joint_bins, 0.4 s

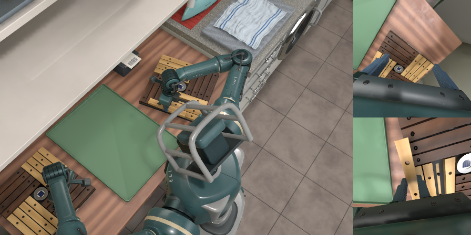R joints 109 89 -113 133 -93 86 42, 307 -344 919, 1 1 -100, 3 -100 -1, 25. L joints -35 141 39 105 -53 74 -125, 433 234 1058, 0 1 -100, -22 97 1, 110. Torso joints 371. Base. Camera -28 534 2399, 16 -49 -86, -91 -41 6

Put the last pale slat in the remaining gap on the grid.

140 200 128 132 115 151 59 0 128 128 128 128 128 128 128 255 129 128 128 128
